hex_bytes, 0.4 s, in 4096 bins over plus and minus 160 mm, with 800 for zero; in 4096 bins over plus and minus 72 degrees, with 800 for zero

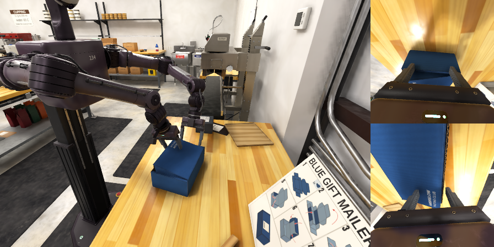R -61 484 701, 27 92 27, -93 18 33, 68. L 25 506 775, -15 90 -40, 94 0 -35, 90. Base. Camera 596, 0 46 89, 100 0 0

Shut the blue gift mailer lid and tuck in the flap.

84B8B88CA7B08008236267FD8028028008008002E1800800800
